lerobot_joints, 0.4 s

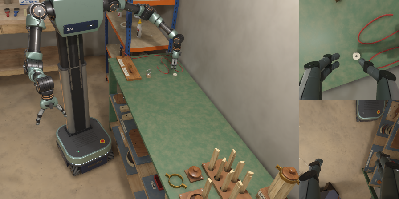R joints 25 20 86 20 -111 -91, 529 -364 190, 0 0 -100, 0 100 0, 126, tips 0 -75 146, 12 74 147, -12 74 147. L joints -20 70 65 81 -64 -69, 300 690 108, 0 -1 -100, -74 67 0, 46, tips 0 32 145, 12 -31 147, -12 -31 147. Torso joints 931. Base. Camera 1684 -614 1246, -61 49 -62, 56 82 9
{"right_j1.pos": 24.6, "right_j2.pos": 20.1, "right_j3.pos": 86.0, "right_j4.pos": 19.6, "right_j5.pos": -110.8, "right_j6.pos": -91.5, "right_grip.pos": 100, "right_thumb_x.pos": 0.0, "right_thumb_y.pos": -74.9, "right_thumb_z.pos": 145.6, "right_index_x.pos": 11.5, "right_index_y.pos": 73.7, "right_index_z.pos": 146.7, "right_middle_x.pos": -11.5, "right_middle_y.pos": 73.7, "right_middle_z.pos": 146.7, "left_j1.pos": -20.1, "left_j2.pos": 70.2, "left_j3.pos": 65.0, "left_j4.pos": 81.1, "left_j5.pos": -63.7, "left_j6.pos": -68.5, "left_grip.pos": 37, "left_thumb_x.pos": 0.0, "left_thumb_y.pos": 32.3, "left_thumb_z.pos": 145.4, "left_index_x.pos": 11.5, "left_index_y.pos": -30.8, "left_index_z.pos": 146.9, "left_middle_x.pos": -11.5, "left_middle_y.pos": -31.4, "left_middle_z.pos": 146.7, "t1.pos": 931.1, "forward.pos": 0.0, "left.pos": 0.0, "turn_left.pos": 0.0}

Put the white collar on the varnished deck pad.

{"right_j1.pos": 24.6, "right_j2.pos": 20.1, "right_j3.pos": 85.9, "right_j4.pos": 19.5, "right_j5.pos": -110.8, "right_j6.pos": -91.5, "right_grip.pos": 100, "right_thumb_x.pos": 0.0, "right_thumb_y.pos": -74.9, "right_thumb_z.pos": 145.6, "right_index_x.pos": 11.5, "right_index_y.pos": 73.6, "right_index_z.pos": 146.8, "right_middle_x.pos": -11.5, "right_middle_y.pos": 73.6, "right_middle_z.pos": 146.8, "left_j1.pos": -12.0, "left_j2.pos": 67.3, "left_j3.pos": 53.5, "left_j4.pos": 78.7, "left_j5.pos": -66.8, "left_j6.pos": -70.2, "left_grip.pos": 37, "left_thumb_x.pos": 0.0, "left_thumb_y.pos": 32.2, "left_thumb_z.pos": 145.4, "left_index_x.pos": 11.5, "left_index_y.pos": -30.5, "left_index_z.pos": 146.9, "left_middle_x.pos": -11.5, "left_middle_y.pos": -31.7, "left_middle_z.pos": 146.5, "t1.pos": 931.2, "forward.pos": 0.1, "left.pos": 0.0, "turn_left.pos": 0.0}
